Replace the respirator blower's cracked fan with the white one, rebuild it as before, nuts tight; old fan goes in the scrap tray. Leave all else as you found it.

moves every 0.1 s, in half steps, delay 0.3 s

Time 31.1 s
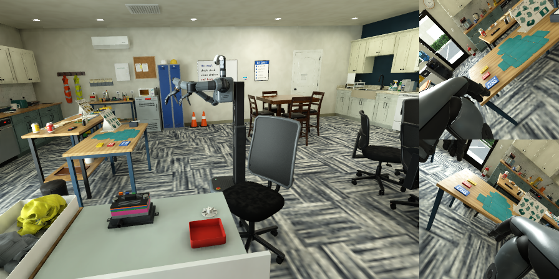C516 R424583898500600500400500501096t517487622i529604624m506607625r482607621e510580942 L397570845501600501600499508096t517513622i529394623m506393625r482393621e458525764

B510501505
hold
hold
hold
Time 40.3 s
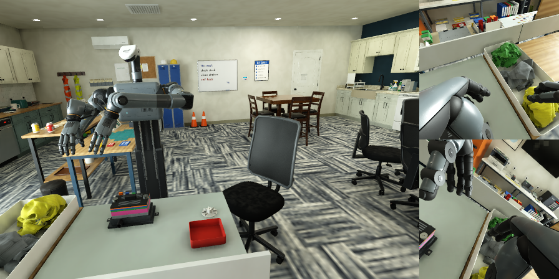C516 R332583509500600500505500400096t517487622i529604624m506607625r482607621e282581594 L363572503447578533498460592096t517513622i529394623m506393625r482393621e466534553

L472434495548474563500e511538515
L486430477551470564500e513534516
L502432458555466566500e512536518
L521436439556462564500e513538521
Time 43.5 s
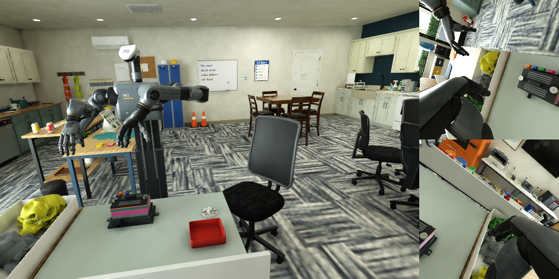C516 R332583509500600500505500400096t517487622i529604624m506607625r482607621e282580594 L417569483510592461598483486096t517513622i529394623m506393625r482393621e487526566

L500486526530482512500e503508503
L500486522524486510500e503506503
L501488518518490508500
L502490512513494505500
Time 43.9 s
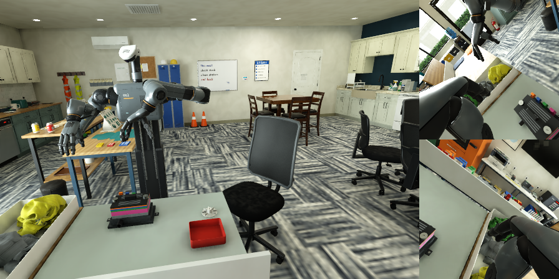C516 R332582509500600500505500400096t517487622i529604624m506607625r482607621e282580595 L417565493499600495600501506096t517513622i529394623m506393625r482393621e489528567

L500496506507498503500
hold
hold
R502500501500498500500t500501500i500499500m500499500 Lm500501500r500501500
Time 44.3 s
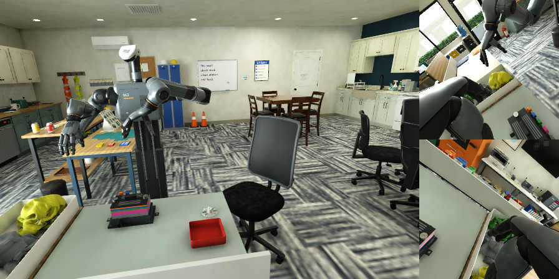C516 R332583509500600500505500400096t517487622i529604624m506607625r482607621e282581594 L417563496494600507599505513096t517513622i529394623m506393625r482393621e489529568

R510496496500488500500t500506502i499494501m500494500r501494500 Lt500495502i499506501m500506500r501506500
R521490491501476498500t500511502i499489501m500488500r501489500 L498500499500498500500t500489502i499511501m500512500r501512500
R532484485501462498500t500515501i499491499m500488500r501489500 Li499511501m500512500r501512500
R541480480501452498500t500513500m500488500r501489500 Lt500489500i499512500m500512500r501512500
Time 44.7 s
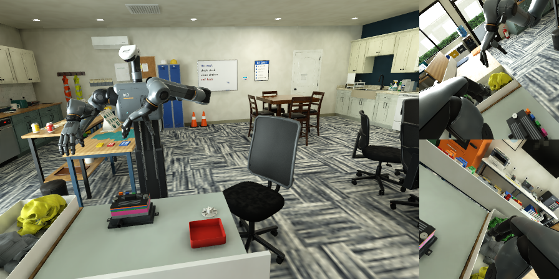C516 R332583509500600500507500400096t517488622i529602625m506607625r482607621e282580594 L417563497494599508599505513096t517513622i529394624m506393625r482394621e489529568

R545478480502446496500t500510500i500495499m500488500r501489500 Lt500490500i499512500m500512500r501512500
R547478480502446496500t500511500i499491500m500488500r501489500 Lt500490500i499511500m500512500r501512500
R547478480500446496500t500508500i499495500m500495500r501491500 Lt500490500i500505500m500505500r500505500
R547478480500446496500i500496500m500495500r500496500 Lt500496500i500504500m500505500r500504500
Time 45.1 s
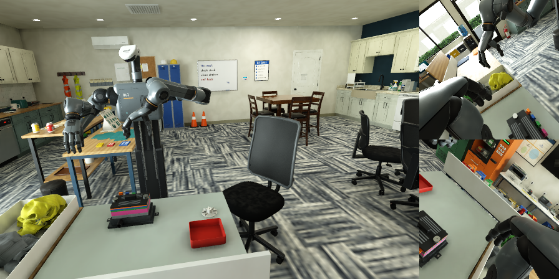C516 R340579506502600502537501407071t517503624i528591625m506592625r483593621e283578585 L416563497494599508599505514074t517499624i528409625m506408625r483409621e489529568

R545478480502446496500t499500500i500500499m500499500r500497500 Lt500497500
R545478480502446496500t500506500i500496500m500497500 Lt500501500i500501500m500501500
R548478479502446496500t500501500i500498500 Lt500493500i500504500m500502500
R548478479502446496500t500506499i500496500m500497499 Lt500499500i500501500m500501500
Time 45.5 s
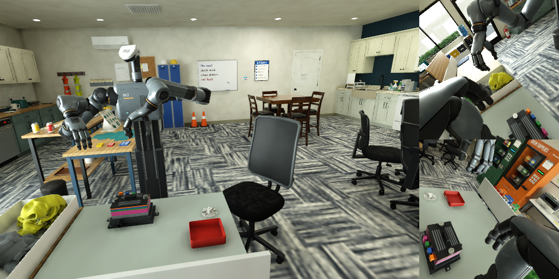C516 R349575502504600503568500426056t517512624i527584625m506584625r484583621e285575577 L416563497494599508599505514057t517490624i527417625m506416625r484417621e489529568

R545478480501446498500t500498500i500499500m500499500 Lt500495500i500503500m500502500
R547478480499446497500 Lt500501500i500499500m500499500
R547478480502446496500m500501500 Lm500499500
R545478480502448496500 Lm500499500
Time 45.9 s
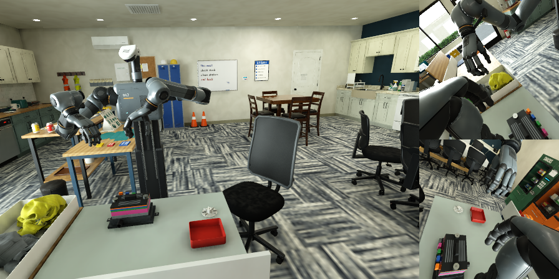C516 R359570497504600506592499460050t517515624i527581625m506581625r484581621e291569563 L416563496494599508599505514050t517487624i527420625m506419625r484418621e489529568

R535482482501458498500
R526488489501472498500
R512494496501486498500 L499498502
R502496501498496499500e499492497
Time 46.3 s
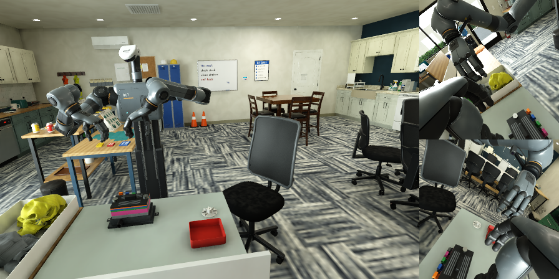C516 R369565492504600509600496500051t517513624i527581625m506581624r484581621e302561549 L416563497494600508599505514051t517487624i527420625m506419625r484418621e489529568

hold
R497500501
hold
hold
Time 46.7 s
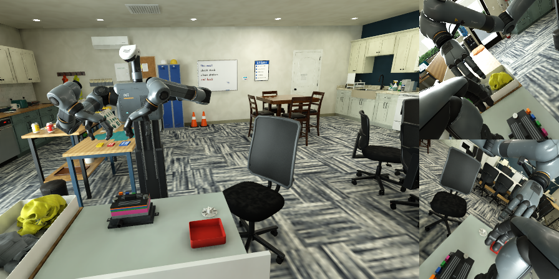C516 R373563491504599510599495514051t517513624i527581625m506581624r484581621e306557545 L417563496494599508599505514052t517487624i527420625m506419625r484418621e489529568

hold
R500500500
hold
R500500500
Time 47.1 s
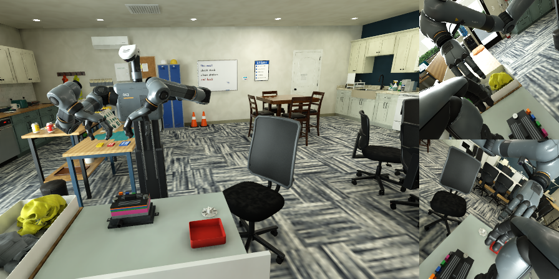C516 R373563491504600509599495514051t517513624i527581625m506581624r484581621e306557545 L416563497494599508599505514052t517487624i527420625m506419625r484418621e489529568

hold
hold
Re486486498
Re465464496
R499500502e457446495
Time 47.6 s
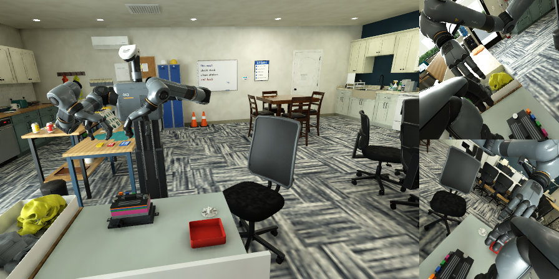C516 R373563491504600509599495513051t517513624i527581625m506581624r484581621e306557545 L416563497494599508599505514052t517487624i527420625m506419625r484418621e489529568

R499500502e456438497
Re461438499
R499502502502498501500e467436502
Re474434500
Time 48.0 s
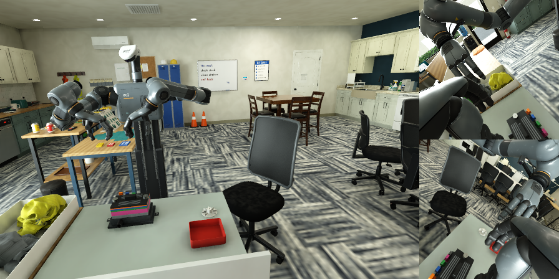C516 R373563490504600509599495513051t517513624i527581625m506581624r484581621e300550545 L416563497494599508599505514052t517487624i527420625m506419625r484418621e489529568

Re480436501
R499500502e483446504
R499500502e490464502
Re497492501
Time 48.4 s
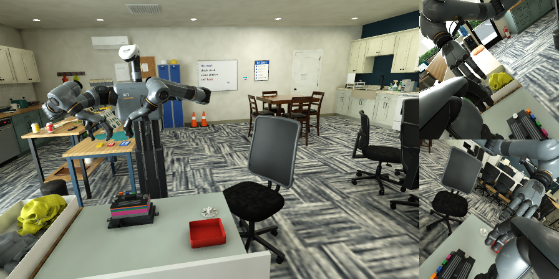C516 R373563491503600509599495514051t517513624i527581625m506581624r484581621e292536545 L416563497494599508599505514052t517487624i527420625m506419625r484418621e489529568

hold
hold
hold
R500500500 L500502500
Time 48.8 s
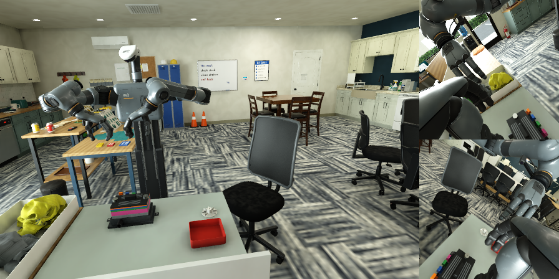C516 R373563491504600509599495514051t517513624i527581625m506581624r484581621e290529545 L416563497494599508599505514052t517487624i527420625m506419625r484418621e489529568

R500506500e500504500 L500506500e500510500
R500516500e500514500 L500514500e500520500
R500524500e500524500 L500524500e500526500
R500532500e499532502 L500532500e502530501
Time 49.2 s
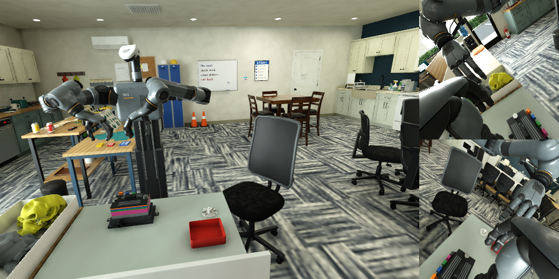C516 R373563491504600509599495514051t517513624i527581625m506581624r484581621e290529545 L416563496494599508599505514052t517487624i527420625m506419625r484418621e489529568

R500540500e499540502 L500540500e500538500
R500546500e499542502 L500546500e500542500
R500544500e499540502 L500544500e502540501
R500544500e499542502 L502544501e502544501
